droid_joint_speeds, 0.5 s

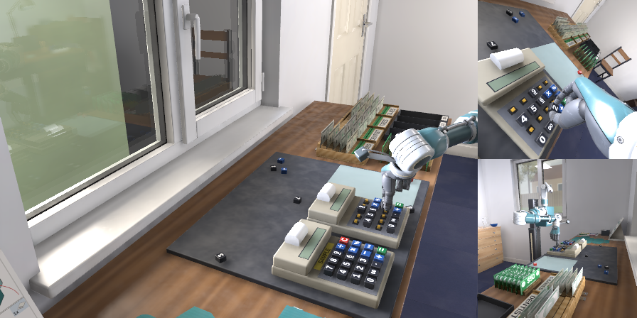R joints 51 83 -62 141 49 -110 126, 350 -342 843, 1 -1 -100, 29 -96 1, 7, tips 15 31 124, 16 61 125, 7 45 63, -10 42 56, -22 42 51. Torso joints 591. Base. Camera 225 684 1413, 43 -80 -42, -88 -47 -1

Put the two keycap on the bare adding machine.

[0.66, -0.19, -0.68, -0.09, 0.22, -0.16, 0.46, 1.00, 0.000, 0.000, 0.000, 0.000, 0.000, 0.000, 0.000, 0.000, 0.000, 0.000, 0.000, 0.000, 0.000, 0.000, 0.000, 0.000, 0.000, 0.000, 0.000]
